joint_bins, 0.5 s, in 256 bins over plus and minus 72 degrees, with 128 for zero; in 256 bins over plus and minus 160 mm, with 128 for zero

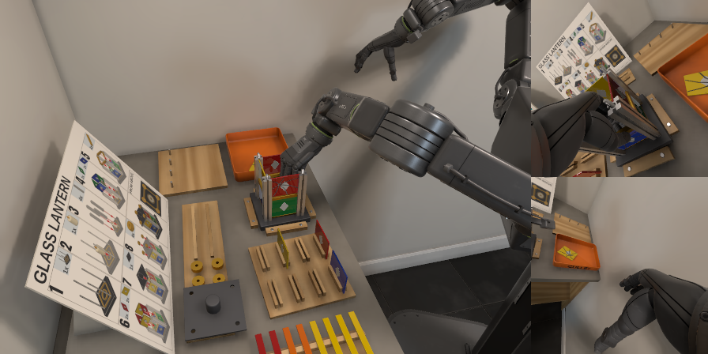R joints 11 125 13 132 98 -67 68, 400 -309 251, 0 0 -100, 95 -32 0, 81, tips 13 -10 103, 18 89 104, 3 90 105, -11 90 102, -24 88 86. L joints 114 -3 -120 80 86 -81 117, 561 -34 88, 0 0 -100, -81 -59 0, 5, tips 13 -28 104, 18 -45 105, 4 -47 106, -10 -49 102, -22 -47 92. Torso joints 656. Base. Camera 450 691 695, 19 -75 -64, -97 -23 -1

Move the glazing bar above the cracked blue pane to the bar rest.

128 128 128 128 128 128 128 255 128 128 128 128 128 128 128 128 128 128 128 128 128 128 128 139 131 126 133 133 136 115 0 128 131 129 128 126 129 128 128 128 128 128 128 128 128 128 128 128 128 128
